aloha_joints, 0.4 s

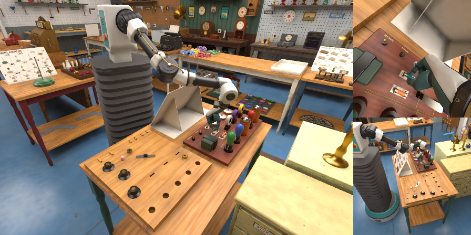R joints 12 52 56 64 -94 -137, 285 -616 36, 12 -29 -95, -32 90 -31, 0, tips 16 36 124, 16 58 125, 7 45 63, -10 43 56, -22 42 51. Torso joints 445. Base. Camera -324 -1220 597, 44 74 -51, 86 -50 1
[0.211, 0.901, 0.985, 1.125, -1.636, -2.383, 0.00, 0.016, 0.036, 0.124, 0.016, 0.058, 0.125, 0.007, 0.045, 0.063, -0.010, 0.043, 0.056, -0.022, 0.042, 0.051, 0.445, 0.000, 0.000, 0.000]

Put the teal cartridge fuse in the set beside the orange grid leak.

[0.248, 0.874, 0.926, 1.087, -1.628, -2.428, 0.00, 0.017, 0.047, 0.121, 0.018, 0.048, 0.121, 0.007, 0.045, 0.063, -0.011, 0.044, 0.055, -0.021, 0.041, 0.051, 0.445, 0.000, 0.000, 0.000]
